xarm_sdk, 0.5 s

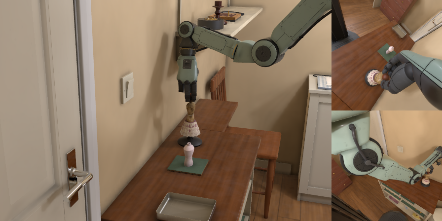R 623 -137 213, 7 -34 -94, -17 92 -34, 19, tips 20 37 148, 31 76 149, 8 75 149, -14 51 67. Camera 219 1504 713, 28 -90 -32, -95 -30 1
arm.set_servo_cartesian([622.5, -137.5, 212.9, -160.0, 0.2, -169.5])
arm.set_gripper_position(138)
arm.move_thumb(19.7, 37.4, 147.9)
arm.move_index(31.0, 75.5, 149.4)
arm.move_middle(8.3, 74.9, 148.7)
arm.move_ring(-13.8, 51.2, 67.1)

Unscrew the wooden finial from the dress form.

arm.set_servo_cartesian([622.1, -137.1, 213.4, -159.9, -0.3, -187.2])
arm.set_gripper_position(169)
arm.move_thumb(19.3, 35.0, 147.4)
arm.move_index(31.1, 78.4, 149.5)
arm.move_middle(8.3, 77.0, 148.9)
arm.move_ring(-13.7, 51.2, 67.1)
